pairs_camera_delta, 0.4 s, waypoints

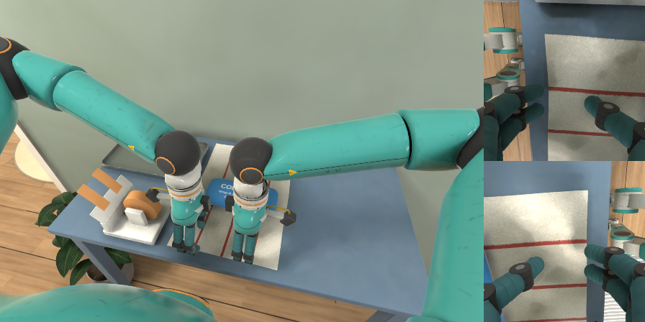R 14 173 546, -1 74 67, -24 65 -72, 41, tips 0 -30 146, 12 28 146, -12 28 147. L -101 161 562, 0 74 67, 24 -65 72, 41, tips 0 29 145, 12 -29 147, -12 -29 147. Base. Camera 539, 0 -72 -69

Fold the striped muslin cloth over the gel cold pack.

R: position x=-1 y=+13 z=+9 grip=+1 thumb thumb_x=+0 thumb_y=+0 thumb_z=+0 index index_x=+0 index_y=+0 index_z=+0 middle middle_x=+0 middle_y=+0 middle_z=+0 | L: position x=+0 y=+11 z=+11 grip=+1 thumb thumb_x=+0 thumb_y=+0 thumb_z=+0 index index_x=+0 index_y=+0 index_z=+0 middle middle_x=+0 middle_y=+0 middle_z=+0 | base forward=+0 left=+0 turn_left=+0.0
